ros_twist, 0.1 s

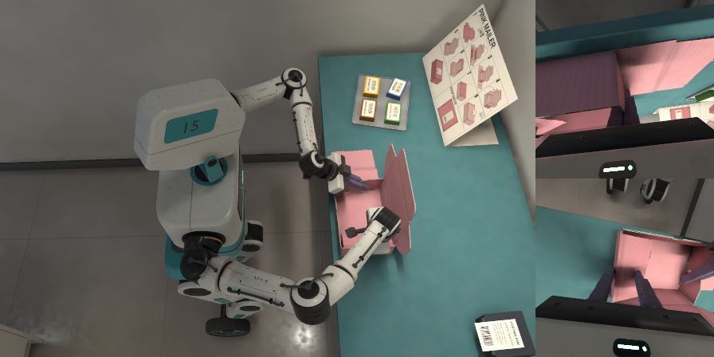R 526 -108 952, 0 15 -99, -1 99 15, 47. L 541 110 905, 73 1 -69, -1 100 1, 2. Base. Camera 275 -613 2329, -4 47 -88, 100 -1 -5

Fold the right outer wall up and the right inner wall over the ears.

right_twist: {linear: {x: 0.001, y: 0.000, z: -0.068}, angular: {x: -0.41, y: -0.02, z: -0.01}}
right_gripper: {position: 0.042}
left_twist: {linear: {x: 0.000, y: 0.000, z: 0.000}, angular: {x: 0.00, y: 0.00, z: 0.00}}
left_gripper: {position: 0.000}
cmd_vel: {linear: {x: 0.000, y: 0.000}, angular: {z: 0.00}}
